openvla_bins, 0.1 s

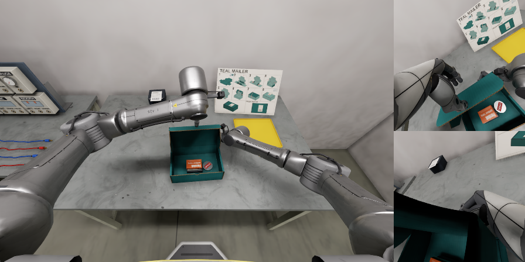R 21 66 878, -81 54 22, -7 -45 89, 0, tips 18 47 133, 27 56 136, 7 55 134, -11 45 65. L 0 -52 662, 1 76 65, 6 65 -76, 49, tips 13 -18 134, 25 -84 136, 7 -84 136, -11 -84 131. Base. Head 0 49. Camera 778, 0 -65 -76

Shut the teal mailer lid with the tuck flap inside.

128 128 128 128 128 128 0 128 128 128 128 128 128 128 128 128 128 128 128 128 133 134 128 128 128 121 128 128 128 128 128 128 128 128 128 128 128 128 128 128 128 128 128
